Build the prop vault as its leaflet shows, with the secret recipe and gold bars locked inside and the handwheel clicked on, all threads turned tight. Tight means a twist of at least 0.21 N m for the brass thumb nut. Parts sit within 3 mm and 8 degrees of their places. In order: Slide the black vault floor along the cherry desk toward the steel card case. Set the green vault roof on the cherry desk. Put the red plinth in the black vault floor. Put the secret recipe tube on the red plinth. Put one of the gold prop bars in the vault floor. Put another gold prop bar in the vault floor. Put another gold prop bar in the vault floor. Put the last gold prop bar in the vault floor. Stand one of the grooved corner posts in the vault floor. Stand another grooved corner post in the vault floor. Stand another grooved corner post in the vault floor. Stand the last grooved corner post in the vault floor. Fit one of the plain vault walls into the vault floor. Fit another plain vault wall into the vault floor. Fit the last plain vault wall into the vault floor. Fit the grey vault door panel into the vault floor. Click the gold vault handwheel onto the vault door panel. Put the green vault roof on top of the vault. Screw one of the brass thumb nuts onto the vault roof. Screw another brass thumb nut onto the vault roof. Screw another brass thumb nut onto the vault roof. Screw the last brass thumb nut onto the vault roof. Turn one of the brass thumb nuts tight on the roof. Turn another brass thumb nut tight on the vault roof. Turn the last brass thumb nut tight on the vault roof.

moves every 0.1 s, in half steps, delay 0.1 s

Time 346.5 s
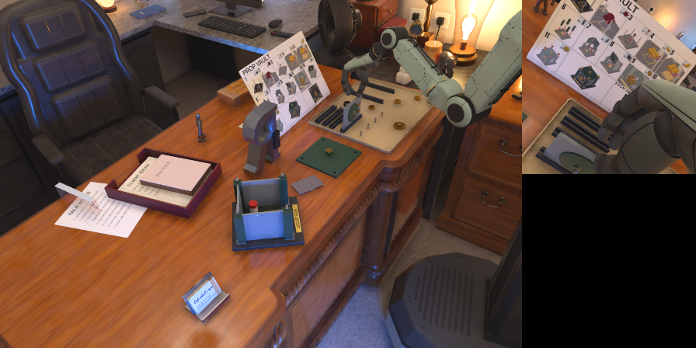C542 R573714600499600500425499566016t519539648i531574650m508574650r487548579e638683511

R496536500501498498500
R496540500501498498500
R498536499
R500526500
R500514500
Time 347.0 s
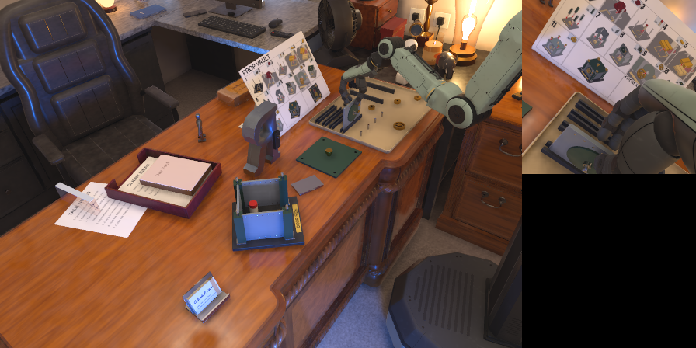C542 R572724599501600500424500565016t519539648i531574650m508574650r487548579e639684510

hold
hold
R502498501t500501500i500499500m500498500
Rt500504500i500496500m500495500
hold
Ri500496500m500495500
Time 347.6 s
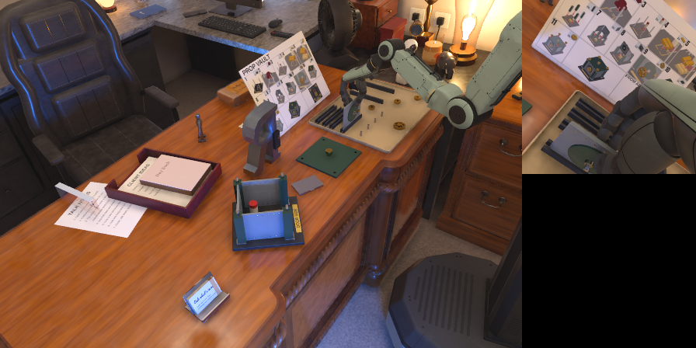C542 R572725600500600500424500565013t519540648i531573650m508572650r487548579e639684510

Rt500503500i500496500m500495500
Rt500503500i500496500m500495500
Rt500499500i500495500m501500500
Rt500498500i500495500
Rt500501500i500499500m500499499
